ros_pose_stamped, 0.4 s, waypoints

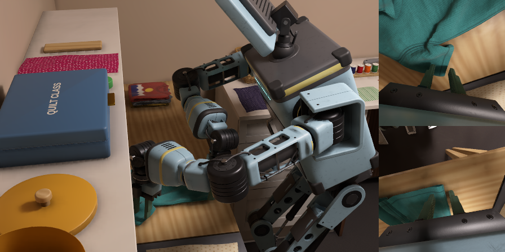R 353 109 32, 21 1 -98, -1 100 1, 34. L 583 168 34, 9 10 -99, -73 68 0, 34. Base. Camera 601 1244 990, -13 -85 -52, -99 16 -1
right_pose: {position: {x: 0.3530, y: 0.1087, z: 0.0315}, orientation: {x: -0.006, y: 0.994, z: 0.006, w: 0.105}}
right_gripper: {position: 0.0341}
left_pose: {position: {x: 0.5833, y: 0.1680, z: 0.0338}, orientation: {x: -0.399, y: 0.914, z: 0.028, w: 0.064}}
left_gripper: {position: 0.0338}
base: {forward: 0.0000, left: 0.0000, turn_left: 0.000}

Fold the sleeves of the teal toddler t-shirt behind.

right_pose: {position: {x: 0.3531, y: 0.1090, z: 0.0174}, orientation: {x: -0.006, y: 0.994, z: 0.006, w: 0.105}}
left_pose: {position: {x: 0.5804, y: 0.1715, z: 0.0181}, orientation: {x: -0.395, y: 0.916, z: 0.028, w: 0.064}}
base: {forward: 0.0001, left: 0.0000, turn_left: 0.000}
